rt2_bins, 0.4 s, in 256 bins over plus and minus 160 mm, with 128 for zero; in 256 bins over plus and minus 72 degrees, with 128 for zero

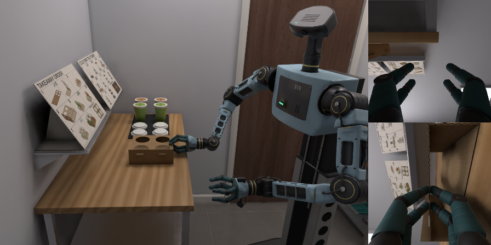R 523 -377 60, 97 -25 0, 0 0 -100, 0, tips 18 -7 131, 19 7 131, -19 7 131, -19 -6 131. L 467 60 58, 97 -24 -1, 24 97 1, 60, tips 19 39 132, 19 -37 132, -19 -37 132, -19 37 132. Base. Camera 887 924 717, -29 -88 -37, -95 31 2

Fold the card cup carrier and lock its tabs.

0 117 131 128 128 128 128 140 128 102 128 128 152 128 128 152 128 128 101 128 123 146 137 102 143 146 0 128 139 128 128 117 128 128 117 128 128 139 128 128 128 128
